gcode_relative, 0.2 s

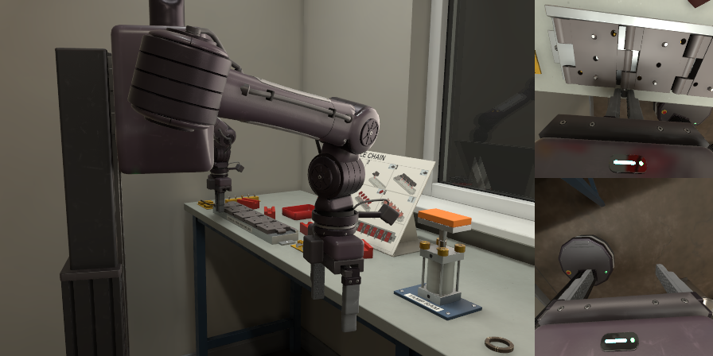R 283 -368 139, -1 0 -100, 7 -100 0, 110. L 235 730 40, 0 1 -100, 30 -95 -1, 10. Base. Camera 31 -1068 471, 20 96 -17, 98 -21 0

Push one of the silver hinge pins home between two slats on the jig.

T2 G91 G1 X4.9 Y1.5 Z-0.9 A0.0 B0.0 C0.0 S0.0
